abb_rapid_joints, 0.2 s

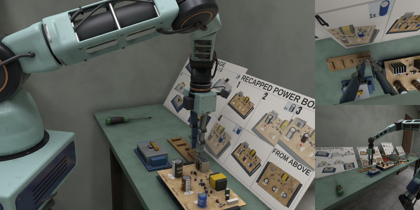R joints 71 70 56 87 -64 60 -125, 476 -335 64, -1 0 -100, -79 -61 1, 19. Torso joints 384. Base. Camera -444 -375 522, 93 17 -34, 19 -98 1
MoveAbsJ [71.3,69.5,56.1,86.9,-64.2,60.1,-125.1], vmax, fine, tool0;
g_MoveTo 19.5;
Set_torso [384.1];
Set_base [0.0,0.0,0.0];

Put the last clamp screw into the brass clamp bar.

MoveAbsJ [71.2,69.8,55.7,87.0,-64.4,59.7,-124.8], vmax, fine, tool0;
Set_base [0.0,-0.1,0.0];
